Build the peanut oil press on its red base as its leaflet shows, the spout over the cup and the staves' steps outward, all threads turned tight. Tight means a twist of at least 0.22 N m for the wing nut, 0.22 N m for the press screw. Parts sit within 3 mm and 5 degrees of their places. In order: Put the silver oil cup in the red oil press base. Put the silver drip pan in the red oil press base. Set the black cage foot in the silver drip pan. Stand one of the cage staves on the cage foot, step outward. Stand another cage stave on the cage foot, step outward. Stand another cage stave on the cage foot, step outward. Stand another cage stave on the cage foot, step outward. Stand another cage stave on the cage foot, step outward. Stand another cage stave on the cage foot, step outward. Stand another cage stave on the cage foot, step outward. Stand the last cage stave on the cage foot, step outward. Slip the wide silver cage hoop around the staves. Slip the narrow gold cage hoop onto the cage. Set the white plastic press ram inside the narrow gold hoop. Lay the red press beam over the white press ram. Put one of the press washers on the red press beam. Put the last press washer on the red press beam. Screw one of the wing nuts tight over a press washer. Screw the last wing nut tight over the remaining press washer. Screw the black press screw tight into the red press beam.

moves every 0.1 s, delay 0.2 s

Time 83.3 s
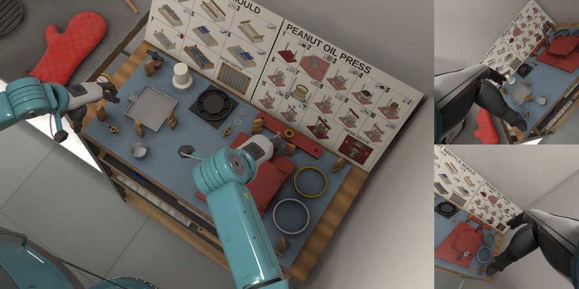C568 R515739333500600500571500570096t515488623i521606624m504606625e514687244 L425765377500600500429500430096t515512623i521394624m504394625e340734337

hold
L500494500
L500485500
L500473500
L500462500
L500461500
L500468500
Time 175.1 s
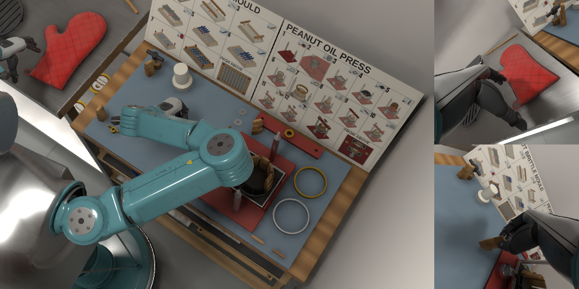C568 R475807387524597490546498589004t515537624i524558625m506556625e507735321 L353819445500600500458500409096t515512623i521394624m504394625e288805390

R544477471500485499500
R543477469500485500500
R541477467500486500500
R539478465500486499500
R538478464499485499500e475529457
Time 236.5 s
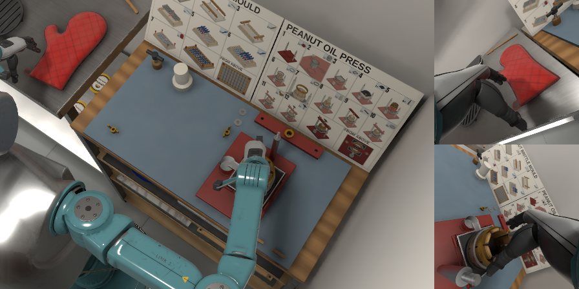C568 R522804357514599497510501600096t515488623i524605625m506606626e496744266 L353819445500600500458500409096t515512623i521394624m504394625e288805390

R500499500
hold
hold
R498494503t500509502i500494501m501495500
R496490507t500514502i500488501m501490500
R490493517500500501500t500514501i500489500m500489499
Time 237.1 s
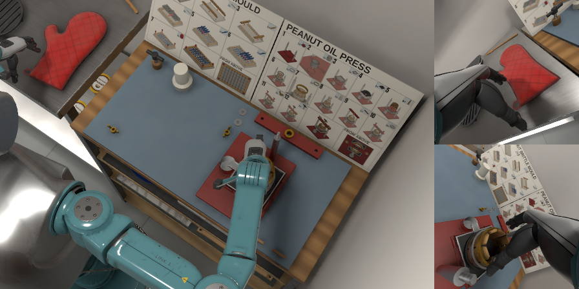C568 R522803357514599497510501599096t515488623i524605625m506606626e497744266 L353819445500600500458500409096t515512623i521394624m504394625e288805390

R484501527500500502500m500489500
R478506537i500493499m500489500
R474507543501500502500i500496500m500490500
R473507545501500502500t500501498i500495500m500495500
R473508544501500502500t500502500i500495500m500497500
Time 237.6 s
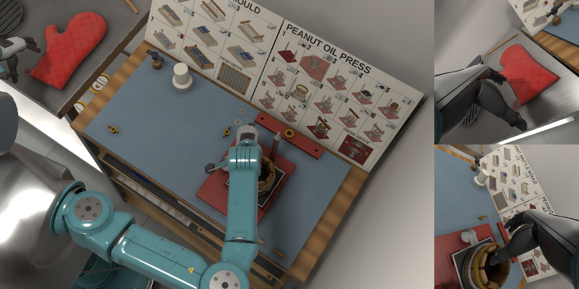C568 R513803373511599498510501600068t515504625i523588625m506587626e503746279 L353819445500600500458500409096t515512623i521394624m504394625e288805390

R473508544501500502500t500505500
R473508545501499502500t500505500
R473507545501499502500e506507546
R473507544502500502500t500503500i500498500m500497500e502507547
R473507544t500501500i501500500m500499500
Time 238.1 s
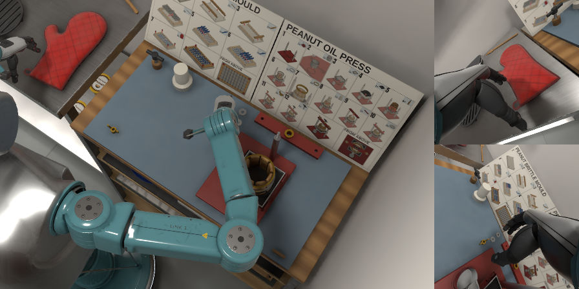C568 R500807395507600499509501600060t515509624i523583625m506584626e509752303 L353819445500600500458500409096t515512623i521394624m504394625e288805390

R473508544501500502500
R473508544501499502500i500501500m500501500
R474508544501499502500
R473508544502500502500
R473507544502500502500
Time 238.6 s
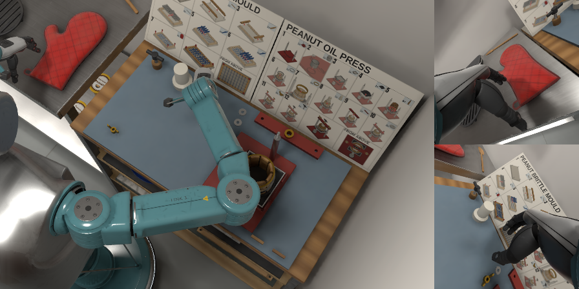C568 R485811418504600500509500600058t515510624i524583625m506583626e505757328 L353819445500600500458500409096t515512623i521394624m504394625e288805390

R474507543e481505541
R477507539501499501500e480503538
R483509529501500501500
R490510518501500501500
R495508508
